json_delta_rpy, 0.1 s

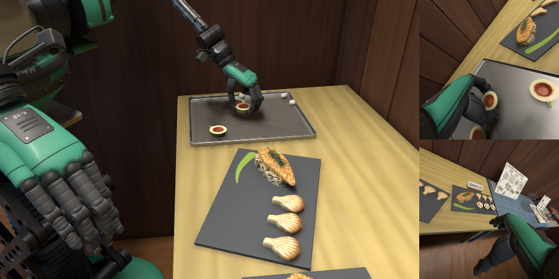R 466 -182 226, 0 0 -100, 100 0 0, 96, tips 15 -12 123, 21 106 124, 4 106 125, -13 107 122, -28 104 102. L 348 487 47, 0 0 -100, -99 -11 0, 37, tips 15 -22 124, 24 -73 126, 6 -74 125, -10 -40 60, -21 -40 54. Base. Camera 773 -359 504, -47 72 -51, 85 52 -4

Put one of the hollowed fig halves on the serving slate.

{"left": {"position": {"x": 7.2, "y": -16.2, "z": 8.5}, "rotation": {"roll": 0.0, "pitch": 0.0, "yaw": 1.8}, "grip": 0.23, "ring": {"ring_x": 0.0, "ring_y": -0.4, "ring_z": -1.4}}}
